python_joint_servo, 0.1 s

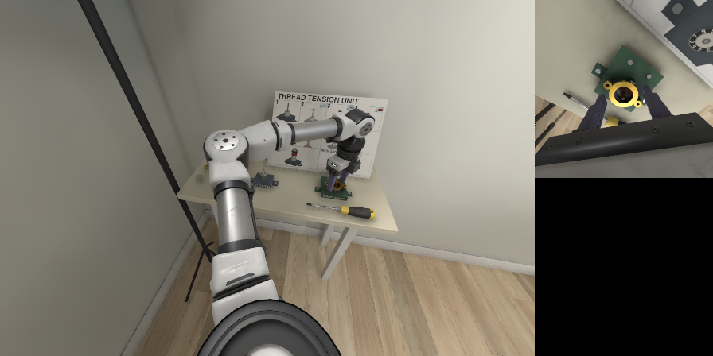R joints -22 104 90 93 76 90 -109, 725 -235 48, 0 0 -100, 61 -79 0, 63. Torso joints 537. Base. Head 1 42. Camera 253 2 495, 74 2 -67, 2 -100 0
arm.servo_j([-0.376, 1.816, 1.563, 1.621, 1.323, 1.567, -1.901])
arm.gripper.move(0.063)
torso.move(0.537)
base.move(0.000, 0.000, 0.000)
head.move(0.020, 0.737)

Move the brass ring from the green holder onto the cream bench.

arm.servo_j([-0.377, 1.817, 1.563, 1.622, 1.322, 1.567, -1.902])
arm.gripper.move(0.023)
